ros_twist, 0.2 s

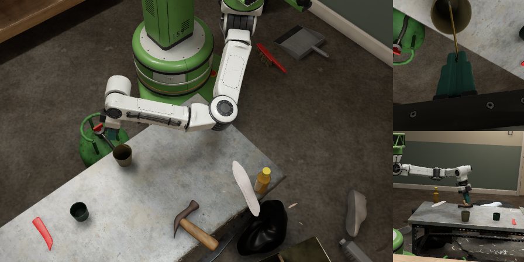R 302 -573 166, -4 -28 -96, 73 -66 16, 2. Camera 1039 -843 1367, -39 36 -85, 66 75 2

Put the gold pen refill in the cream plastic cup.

twist: {linear: {x: 0.004, y: 0.003, z: -0.006}, angular: {x: -0.14, y: 0.13, z: -0.04}}
gripper: {position: 0.000}
